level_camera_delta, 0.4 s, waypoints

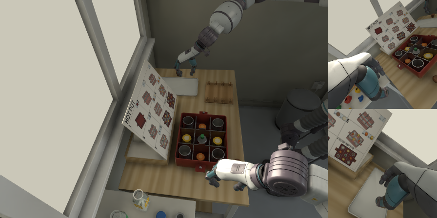R 65 793 996, 0 100 0, -99 0 14, 43, tips 22 26 153, 34 89 155, 9 90 154. L 157 714 282, 0 100 0, 91 0 -42, 44, tips 21 -26 153, 30 -90 155, 6 -90 154. Base. Camera 928, -6 74 67, 100 9 0

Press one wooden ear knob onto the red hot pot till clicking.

R460510635501532500501t500500500i500501500m500501500 L500501500500500500499t500500500i500500500m500500500 B500500500
